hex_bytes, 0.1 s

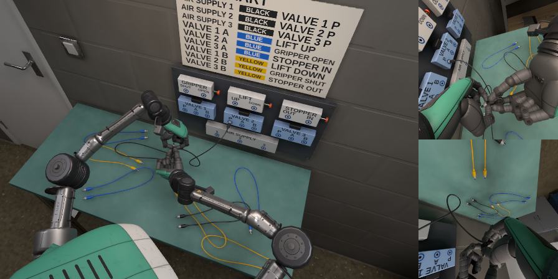R -134 868 584, -7 -3 100, -59 81 -1, 8, tips 15 33 125, 24 57 126, 7 55 128, -10 40 66, -22 40 59. L -136 877 606, -27 95 -17, -94 -30 -16, 0, tips 17 -36 106, 18 -57 108, 7 -45 63, -10 -43 56, -22 -42 51. Base. Camera 1104, -1 80 59, 100 1 0

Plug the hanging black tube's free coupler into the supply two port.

800800800800800800FFF80682A7EC7FF7EA7F98027EF7F5800800800800800800800800800800800800FFF7FA8278077F97D3814800800800800800800800800800800800800
